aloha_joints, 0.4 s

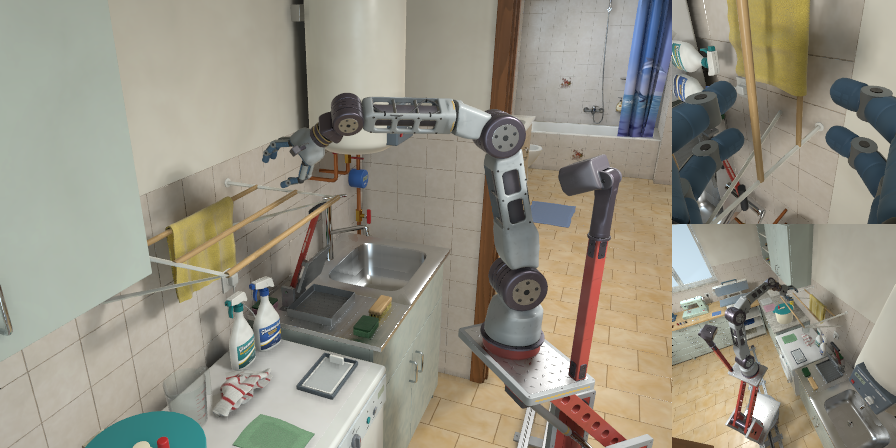R joints 12 7 80 -33 51 42, 762 -239 1581, 56 -55 -61, 45 -42 79, 61, tips 18 -38 147, 18 38 146, -18 38 146, -18 -38 146. Torso joints 574. Base. Camera 1060 1154 1981, -28 -89 -37, -95 32 -3
[0.218, 0.118, 1.389, -0.568, 0.892, 0.733, 0.48, 0.018, -0.038, 0.147, 0.018, 0.038, 0.146, -0.018, 0.038, 0.146, -0.018, -0.038, 0.146, 0.574, 0.000, 0.000, 0.000]

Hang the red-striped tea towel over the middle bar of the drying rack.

[0.116, -0.047, 1.653, -0.714, 0.853, 0.936, 0.60, 0.018, -0.046, 0.147, 0.018, 0.046, 0.146, -0.018, 0.046, 0.146, -0.018, -0.046, 0.146, 0.574, 0.000, 0.000, 0.000]
